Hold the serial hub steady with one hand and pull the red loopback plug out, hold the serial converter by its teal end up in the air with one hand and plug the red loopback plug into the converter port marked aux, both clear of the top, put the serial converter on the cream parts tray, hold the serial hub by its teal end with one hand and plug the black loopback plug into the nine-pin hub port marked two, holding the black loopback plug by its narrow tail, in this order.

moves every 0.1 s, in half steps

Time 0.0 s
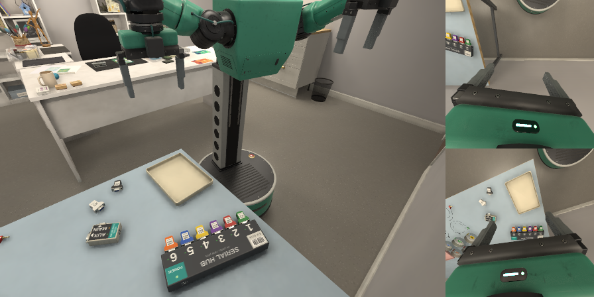C537 R461552372500600500585500552110e400490443 L579527388500600500585500552110e635487462

R501498504 L501498504
R501502504 L501502504
R501514502e500518496 L501514504e497518497
R499528503e500534496 L501530504e495534498
R499540503e500546496 L499542503e497544497
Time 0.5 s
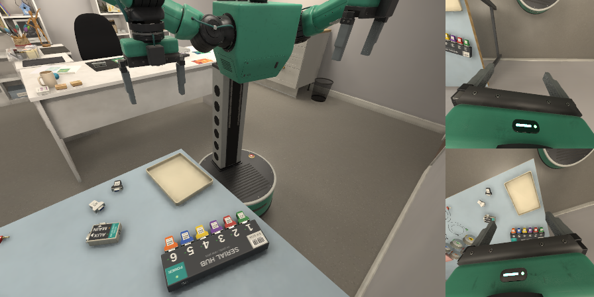C537 R461556372500600500585499552110e400493442 L580531388500600500585500552110e635490462

R501548502e500546494 L499548503e499548496
R501550504e500546494 L501548504e500548496
R501538504e500542496 L501538504e497542497
R501534504e500542496 L501536504e497542497
R500534504e500542496 L500536504e497542497
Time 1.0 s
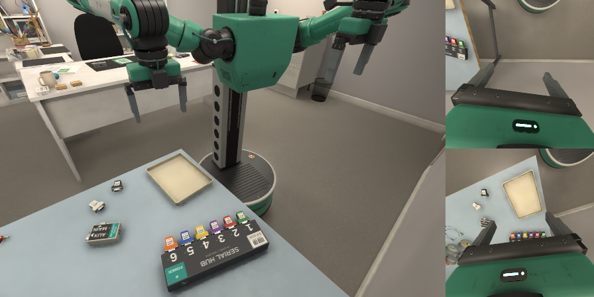C537 R461569372500600500585499552110e400505442 L580544388500600500585500552110e635502462

R500536504e500542496 L501538504e497542497
R501538502e500542496 L501538504e497542497
R501538502e500542496 L501538504e497542497
R501530502e501540497 L501530502e495538498
R501516504e502532499 L499518503e493528498
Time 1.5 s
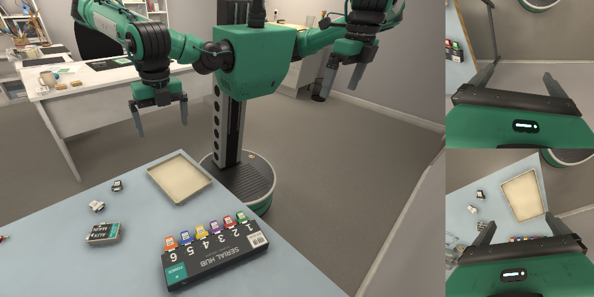C537 R461579372500600500585499552110e400516442 L580554387500600500585500552110e635513462

R500504504 L500504504
hold
hold
hold
hold
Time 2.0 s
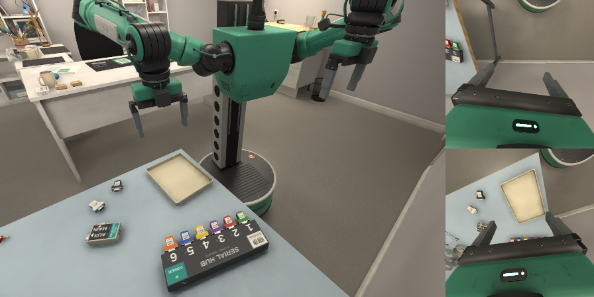C537 R461579372500600500585499552110e400517443 L580555388500600500585500552110e635514462

R485514499500502500460
R466530496501506502460
R446548493503510501460
R432564489503514501460
R422574487503514503474
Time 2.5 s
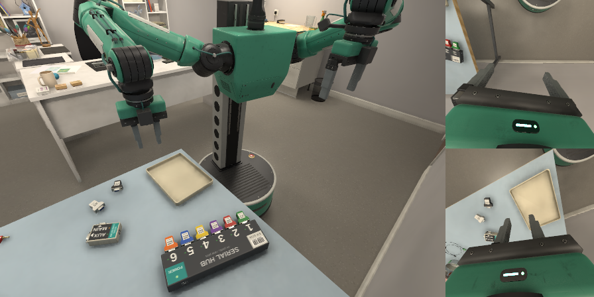C537 R448592369500600503589499545034e399518445 L579555388500600500585500552110e635514462

R418574486505514502500
R418576486505516502500
R420574485503516503500
R427566489503514503500
R439556491503510503500
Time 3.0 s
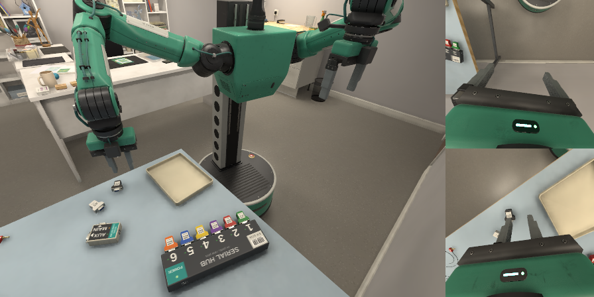C537 R428611365499600507594499533034e398522444 L579555388500600500585500552110e635514462

R457540493501508504500
R473526495501506502500
R484514497
R490506502500502500500
hold
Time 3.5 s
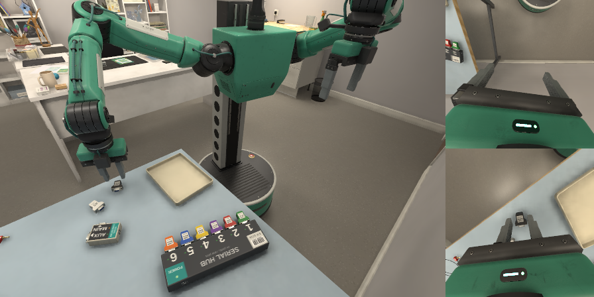C537 R421619364498600509596499529034e398524441 L579555388500600500585500552110e635514462

R499498503
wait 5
R501494504
hold
R501496504
hold
hold
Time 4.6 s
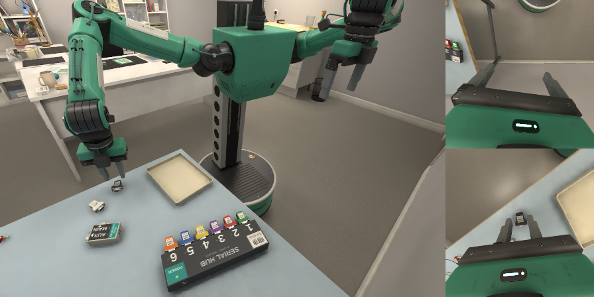C537 R420618364498600509596499528034e398524442 L579555388500600500585500552110e635514462

R501514504
R501530504
R500532504
R498524505501498502500
R500514504
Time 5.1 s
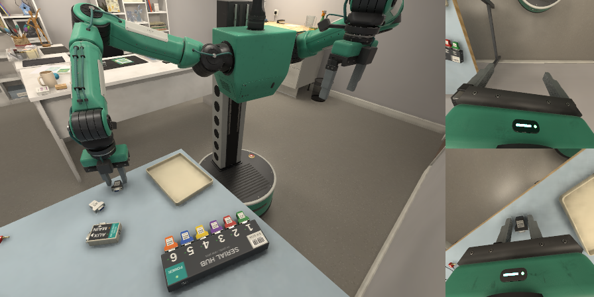C537 R420624365498600509596499529034e398526440 L579555387500600500585500552110e635514462

R501508504
hold
hold
R501498502500500500466
hold
